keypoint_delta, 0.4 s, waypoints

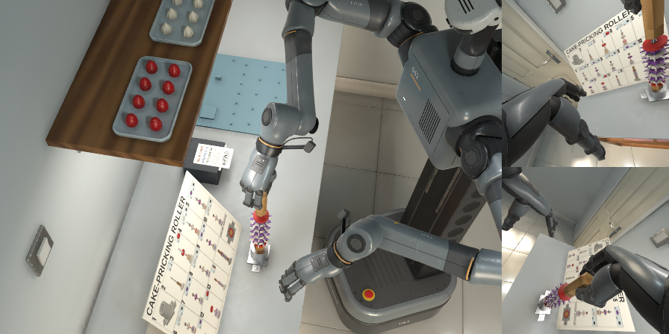R 38 1309 785, 1 100 0, -53 0 -85, 21, tips 17 28 123, 25 67 124, 6 64 124, -13 42 57. L 150 1388 600, -1 100 -1, 96 1 28, 96, tips 17 13 122, 29 -106 123, 6 -107 125, -18 -107 121. Base. Camera 2437, 1 83 56, 100 -1 0

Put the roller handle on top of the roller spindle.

R500511500493501485505500514t502514497i499493498m500494498r500499500 L500500500 B500500500
